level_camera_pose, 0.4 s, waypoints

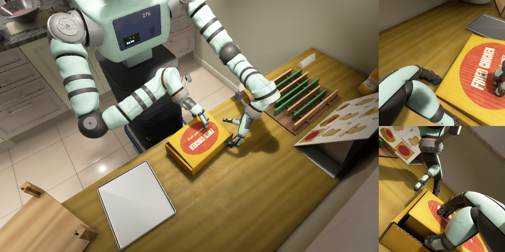R 27 617 453, 26 96 -10, 62 -25 -75, 44, tips 13 10 104, 18 65 106, 3 70 104. L 124 642 415, -64 73 25, -8 -39 92, 81, tips 13 11 103, 18 -80 106, 3 -90 105. Base. Camera 1445, -2 82 57, 100 3 0
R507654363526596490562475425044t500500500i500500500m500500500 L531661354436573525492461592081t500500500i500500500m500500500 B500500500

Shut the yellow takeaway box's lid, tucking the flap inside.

R507657363510599510564502423026t500514499i499494499m500496500 L531660354436573526492461592080i501506501
